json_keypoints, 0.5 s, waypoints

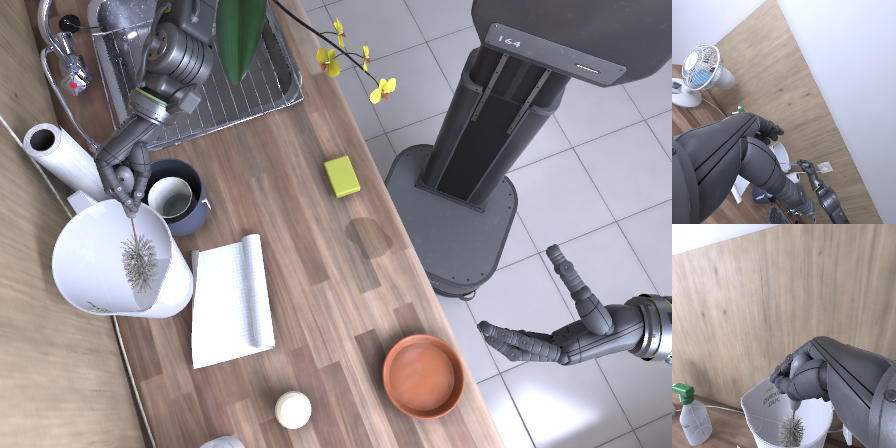R 558 -450 1258, 66 39 -65, 67 -70 26, 0, tips 15 42 102, 21 42 105, 5 37 103, -9 36 47, -18 35 43. L 517 28 1411, -27 -95 13, -91 30 27, 81, tips 13 10 103, 18 -89 104, 3 -89 105, -11 -90 102, -24 -88 86. Camera 681 -105 1938, -28 -12 -95, -39 92 0
{"right": {"points": [479.6, -496.8, 1335.3, 551.7, -443.3, 1255.0, 565.0, -457.3, 1260.2], "thumb": [14.9, 41.9, 101.7], "index": [21.2, 41.9, 105.1], "middle": [5.4, 36.7, 102.6], "ring": [-8.9, 36.0, 46.8], "little": [-18.5, 35.4, 42.9]}, "left": {"points": [550.4, 142.6, 1395.6, 471.5, 43.4, 1424.8, 563.5, 13.2, 1397.3], "thumb": [12.6, 10.3, 103.3], "index": [17.8, -89.0, 104.3], "middle": [3.3, -89.5, 105.3], "ring": [-10.6, -90.1, 102.1], "little": [-23.6, -87.9, 85.8]}}

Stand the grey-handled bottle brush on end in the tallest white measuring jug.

{"right": {"points": [476.2, -490.4, 1262.9, 550.0, -439.4, 1182.5, 562.9, -453.9, 1187.6], "thumb": [18.8, 54.9, 94.7], "index": [17.0, 31.2, 100.2], "middle": [4.4, 34.0, 101.0], "ring": [-8.6, 35.7, 46.8], "little": [-18.0, 35.0, 42.9]}, "left": {"points": [550.5, 142.7, 1395.4, 471.6, 43.5, 1424.7, 563.5, 13.3, 1397.4]}}
